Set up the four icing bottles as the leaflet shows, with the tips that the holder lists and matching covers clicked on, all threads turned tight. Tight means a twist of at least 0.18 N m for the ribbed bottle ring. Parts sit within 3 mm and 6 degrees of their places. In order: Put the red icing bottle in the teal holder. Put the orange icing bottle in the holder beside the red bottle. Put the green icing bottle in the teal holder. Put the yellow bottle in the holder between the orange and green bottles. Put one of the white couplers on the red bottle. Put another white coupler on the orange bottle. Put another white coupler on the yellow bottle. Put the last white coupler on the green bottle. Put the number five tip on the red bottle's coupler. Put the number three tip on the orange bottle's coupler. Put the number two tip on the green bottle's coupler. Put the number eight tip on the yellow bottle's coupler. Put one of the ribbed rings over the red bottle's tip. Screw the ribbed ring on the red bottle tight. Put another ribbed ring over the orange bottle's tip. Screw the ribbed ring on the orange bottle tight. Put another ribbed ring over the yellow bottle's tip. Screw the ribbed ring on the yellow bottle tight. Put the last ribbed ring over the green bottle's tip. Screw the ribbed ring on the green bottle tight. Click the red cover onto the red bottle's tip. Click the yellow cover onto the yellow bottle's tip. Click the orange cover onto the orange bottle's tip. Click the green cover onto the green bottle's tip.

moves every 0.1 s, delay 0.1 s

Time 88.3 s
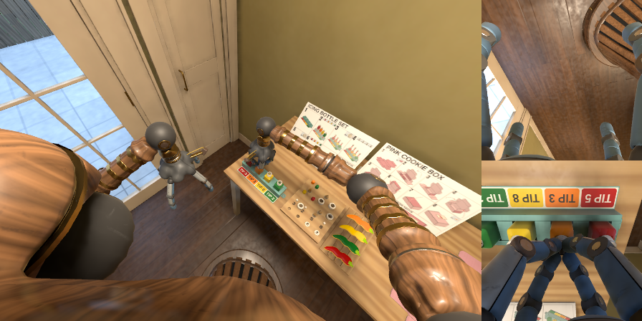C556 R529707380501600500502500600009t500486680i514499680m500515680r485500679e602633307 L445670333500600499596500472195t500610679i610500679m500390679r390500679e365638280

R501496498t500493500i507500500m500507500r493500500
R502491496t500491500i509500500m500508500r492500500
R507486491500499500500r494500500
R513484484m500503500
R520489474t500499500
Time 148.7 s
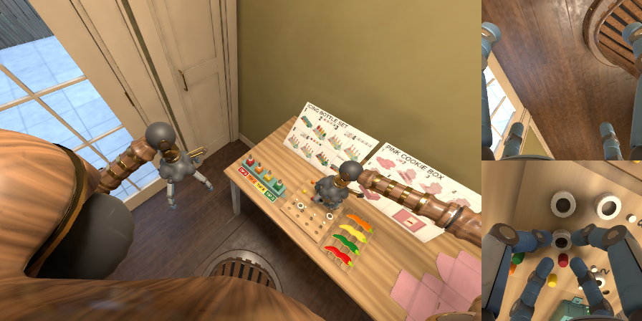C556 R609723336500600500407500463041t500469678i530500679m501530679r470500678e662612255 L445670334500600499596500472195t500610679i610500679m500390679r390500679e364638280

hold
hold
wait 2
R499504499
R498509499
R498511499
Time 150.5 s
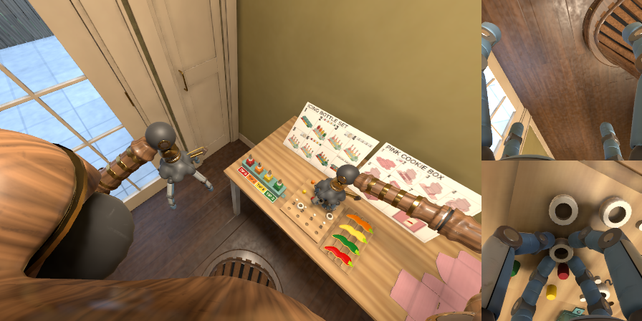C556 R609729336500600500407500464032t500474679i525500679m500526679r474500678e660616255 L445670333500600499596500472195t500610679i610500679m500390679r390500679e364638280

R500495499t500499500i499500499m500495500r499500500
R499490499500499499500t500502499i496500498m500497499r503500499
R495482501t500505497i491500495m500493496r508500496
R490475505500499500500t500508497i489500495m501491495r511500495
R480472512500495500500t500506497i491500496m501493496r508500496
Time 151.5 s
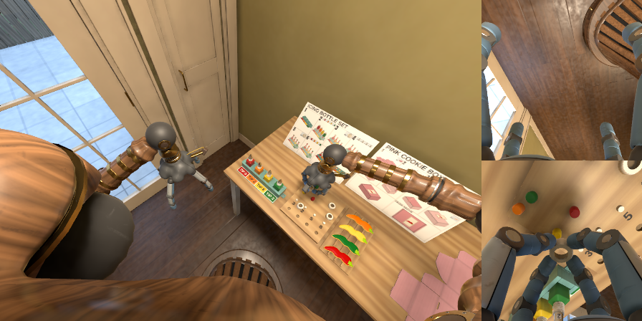C556 R589709348501600500422500438028t500475678i523500679m500524678r475500678e657607273 L445670333500600499596500472195t500610679i610500679m500390679r390500679e364638280

R461478522500475501500r511500495
R461478523500476500500
R460480524500476500500i488499494m501490495e474485540
R460483524501475501500e472485538
R459488525501475501500
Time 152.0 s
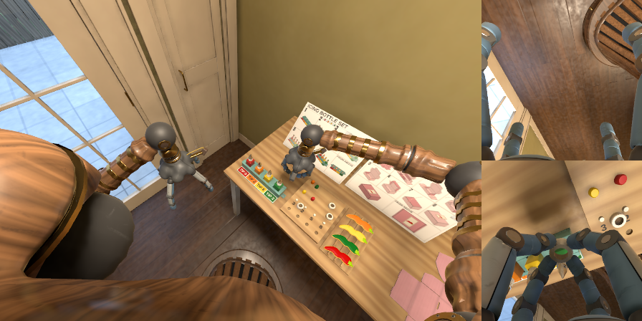C556 R567698362501600500460500408028t500476678i523500679m499523678r475500678e645599295 L445670333500600499596500472195t500610679i610500679m500390679r390500679e364638280

R458493525501476500500
R458497525500476500500
R458499525500476501500
R457499525501476501500e459497529
R458499525502475500500e457496527
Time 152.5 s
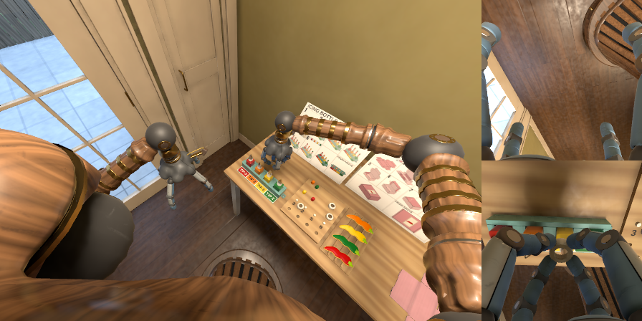C556 R543696376500600499507499400028t500476678i523500679m500523678r475500678e625596314 L445670333500600499596500472195t500610679i610500679m500390679r390500679e365638279

R458499525501476500500e455498524
R459500524501479501500e454501521
R464501521501485501500e459503516
R471505517501491500500e462506512
R480513512501495500500e471509506
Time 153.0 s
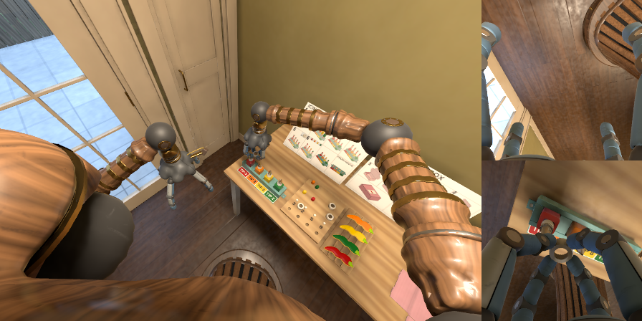C556 R521696390500600499544499410028t500476678i523500679m500523678r475500678e601594326 L445670333500600499596500472195t500610679i610500679m500390679r390500679e365638279

R489518507
R496517502
R499511499
R501505499
hold
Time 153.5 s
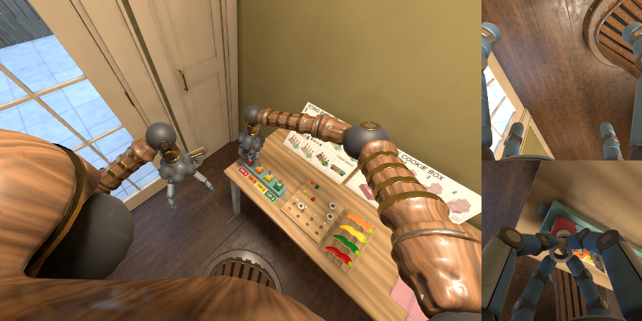C556 R516704393500600500546499411028t500476678i523500679m500523678r475500678e590599328 L445670333500600499596500472195t500610679i610500679m500390679r390500679e365638279

hold
hold
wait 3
R502498498
hold
hold
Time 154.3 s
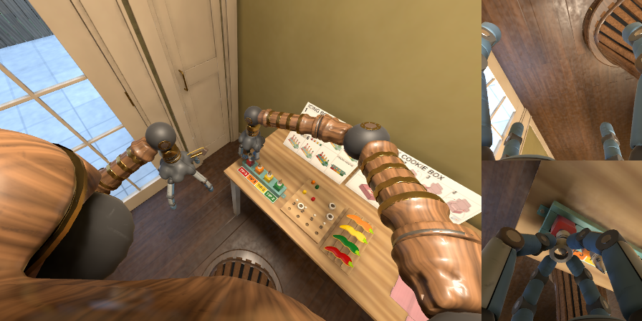C556 R516704393500600500546500411028t500476678i523500679m500523678r475500678e591599328 L445670333500600499596500472195t500610679i610500679m500390679r390500679e365638279

hold
R502500499
R503501500
R503502500
R502503499
R501504498
R501505498
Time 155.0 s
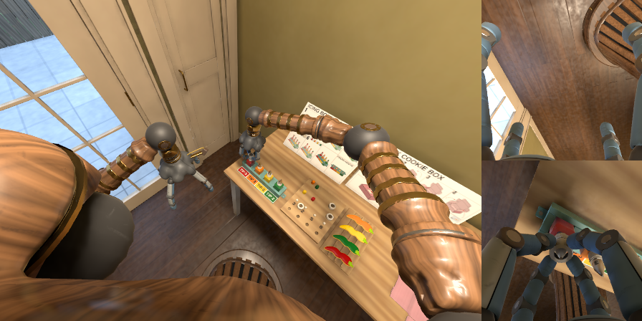C556 R517705393500600500546500411028t500476678i523500679m500523678r475500678e591600328 L445670333500600499596500472195t500610679i610500679m500390679r390500679e365638279

R501505499
R501505499t500508496i489499494r511499494
R501505499
R501505498
R501499499i488499494m500492496r510499496
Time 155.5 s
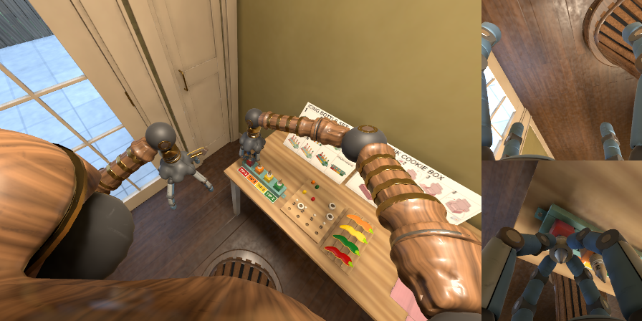C556 R517708394500600500546500411027t500475678i523499679m500523678r476499677e590602327 L445670333500600499596500472195t500610679i610500679m500390679r390500679e365638280

hold
hold
hold
hold
hold
R501498498t500506497i491500496m500492497r509499496
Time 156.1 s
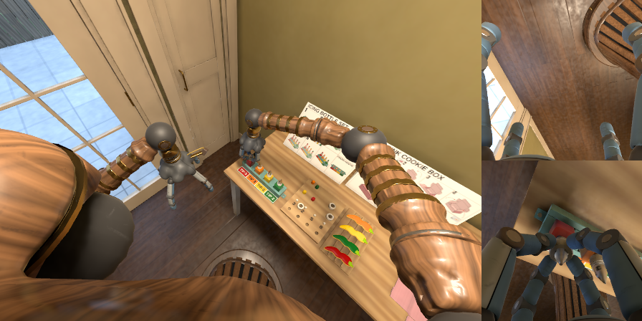C556 R517708394500600500546500411028t500476678i523499679m500523678r476499678e590602327 L445670333500600499596500472195t500610679i610500679m500390679r390500679e365638279

Rt500502499i496500499m500497499r503500499
Rt500499500i501500500m500501500r499500500
Rt500499500r499500500
Rt500498500i502500500m500502500r498500500
Rt500498499i502500499m500502499r498500499
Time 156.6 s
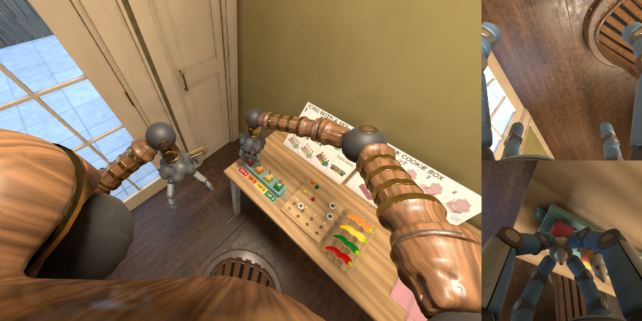C556 R517708393500600500546500411031t500474679i525500679m500525679r474500679e590602327 L445670333500600499596500472195t500610679i610500679m500390679r390500679e365638279

R500500498500499500500t500498500
R500501498500497500500t500499500r499500500
R500501498m500501500
Ri502500500
Ri502500500m500502501
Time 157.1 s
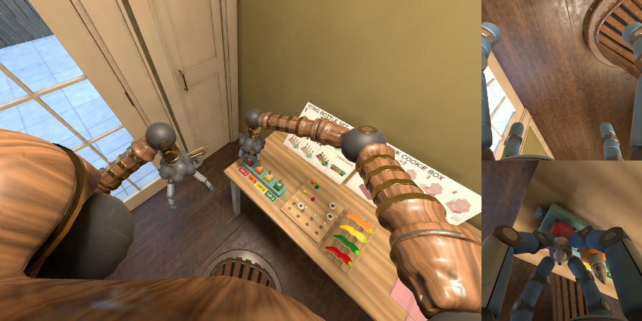C556 R517708393500600500549500413035t500472678i527500678m500527678r472499678e590602327 L445670333500600499596500472195t500610679i610500679m500390679r390500679e365638279

Rt500499500r499500500
Rt500502500i498500500m500500501r502501500
Rt500504501i496500501m500496501r504501501
Rt500504500
Rt500505500i496500500m500495500r505500500
R501499499t500500499i494500500m500494500r500499500
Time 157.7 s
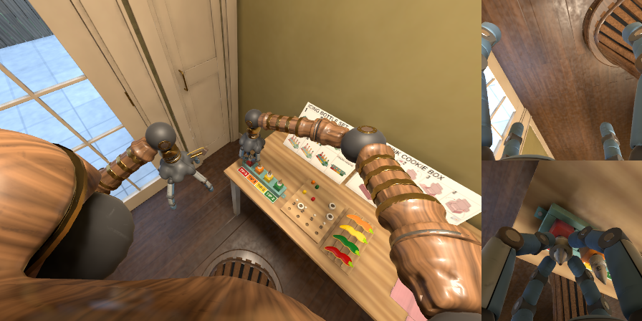C556 R517708393500600500549500413031t500475679i525500679m500526679r474501679e590602327 L445670333500600499596500472195t500610679i610500679m500390679r390500679e365638279

Rm500499499
R501499499501504500500t500504498i495500497m500494497r507500497
R500500498501522500500t500508497i492501495m501491495r513500495e499524491
R500501498500541501500t500508497i492501495m501490495r514500494e497545483
R501501498500549500500t500508496i490501494m500488494r513499494
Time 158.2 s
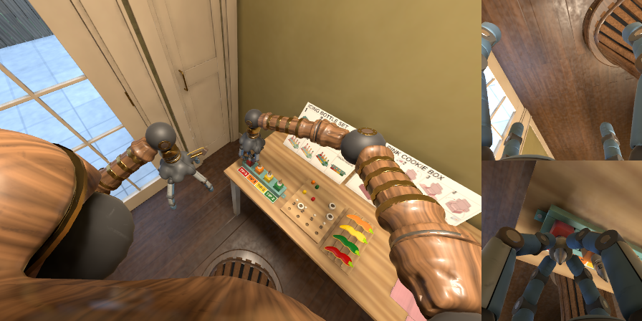C556 R517708393500600501535500406029t500475679i523499679m500524679r475501679e590606325 L445670333500600499596500472195t500610679i610500679m500390679r390500679e365638279

R501500498500549500500t500508496i488501493m499487493r513499493
R500500499500548500500t500509496i487501493m498486493r515498493
R500500499500548500500
R501500498500548499500
R501500498500547499500
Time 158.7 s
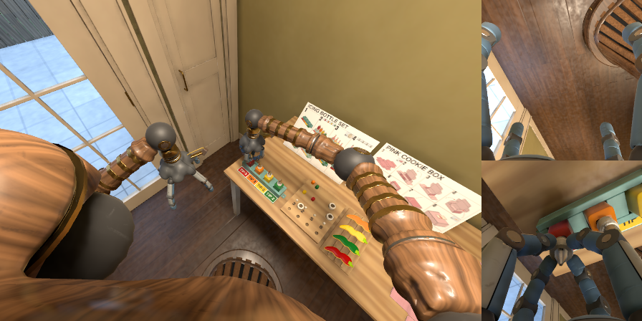C556 R517709393500600500445500416027t500476678i523499678m500523679r476501679e589619320 L445670333500600499596500472195t500610679i610500679m500390679r390500679e365638279

R500500499500547500500
R500500499500547500500e493509497
R500500499500548499500
R501500499500548499500
R501500499500549500500
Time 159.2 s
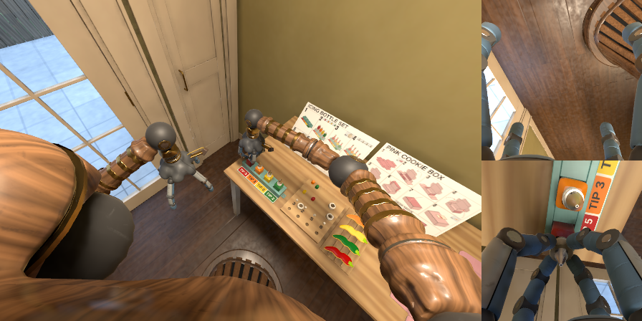C556 R516709394500600500400500493027t500476679i523499678m500523679r476501679e587625317 L445670333500600499596500472195t500610679i610500679m500390679r390500679e365638280

R501500499501550500500e493509495
R501500499500549500500
R501500499500549500500
R501500499500550500500
R501500498501550500500e492510495
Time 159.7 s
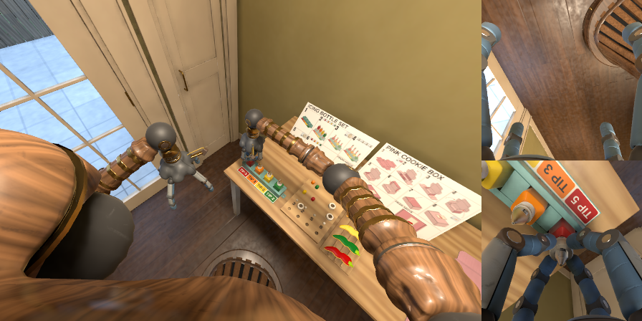C556 R517709394500600499437501578027t500476679i523499678m500523679r476501679e583632314 L445670333500600499596500472195t500610679i610500679m500390679r390500679e365638280

R501500498500549500500
R501500499500549500500
R501500499501550500500e490509496
R501500499501550499500
R501500499500549500500
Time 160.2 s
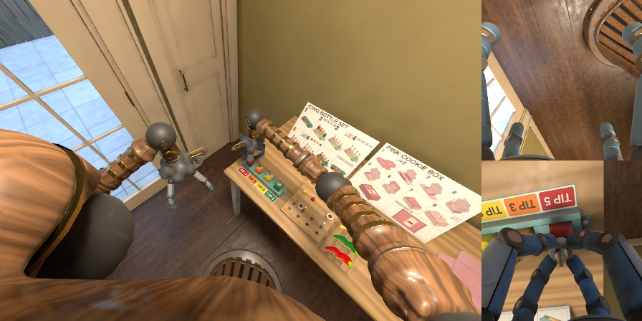C556 R517709394500600499529501596027t500476679i523499678m500523679r476501679e579638310 L445670333500600499596500472195t500610679i610500679m500390679r390500679e365638280

R501500498500549500500e490508495
R501500498501550500500
R501500499501550499500
R501500498500549499500
R501500498500549500500e490505496
